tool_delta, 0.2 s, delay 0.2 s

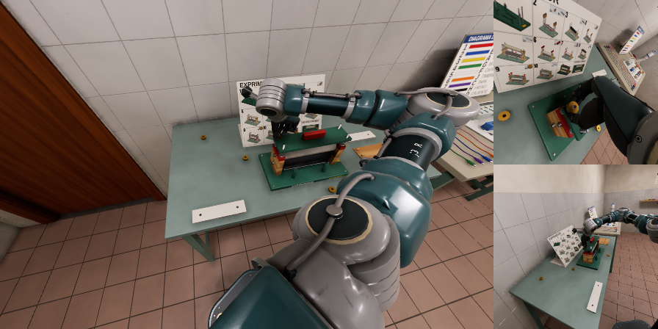R 120 416 472, 0 100 0, 67 0 74, 20, tips 10 28 124, 24 63 125, 7 63 125, -10 43 56, -22 42 51. Base. Head -43 52. Camera 609, 0 79 62, 100 0 0

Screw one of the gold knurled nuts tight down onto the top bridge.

R501501500501500450508t502495500i501506500m500506500r500500501l500500501 B500500500
